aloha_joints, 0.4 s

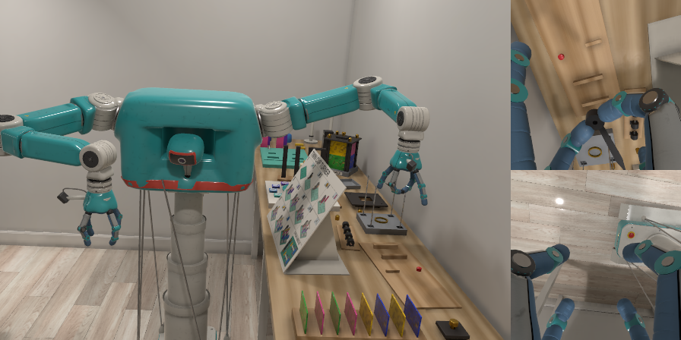R joints 71 55 -69 114 -96 87 111, 410 -197 127, 0 0 -100, -78 62 0, 67, tips 0 -40 123, 41 0 123, 0 40 123, -40 0 123. L joints 79 116 -86 99 -72 83 -60, 315 612 238, 0 0 -100, 53 -85 0, 10, tips 0 12 110, 77 0 121, 0 -12 110, -75 0 121. Torso joints 470. Base. Camera 1553 87 665, -95 8 -29, 7 100 6
[1.387, 2.020, -1.503, 1.721, -1.258, 1.441, -1.049, 0.08, 0.000, 0.012, 0.110, 0.077, 0.000, 0.121, 0.000, -0.012, 0.110, -0.075, 0.000, 0.121, 1.242, 0.961, -1.198, 1.988, -1.673, 1.527, 1.941, 0.53, 0.000, -0.040, 0.123, 0.041, 0.000, 0.123, 0.000, 0.040, 0.123, -0.040, 0.000, 0.123, 0.470, 0.000, 0.000, 0.000]

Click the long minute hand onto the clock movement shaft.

[1.386, 2.030, -1.504, 1.729, -1.255, 1.439, -1.048, 0.00, 0.000, 0.007, 0.108, 0.076, 0.000, 0.121, 0.000, -0.006, 0.106, -0.076, 0.000, 0.121, 1.243, 0.967, -1.196, 2.004, -1.674, 1.528, 1.952, 0.53, 0.000, -0.040, 0.123, 0.040, 0.000, 0.123, 0.000, 0.040, 0.123, -0.040, 0.000, 0.123, 0.470, -0.008, -0.001, 0.011]
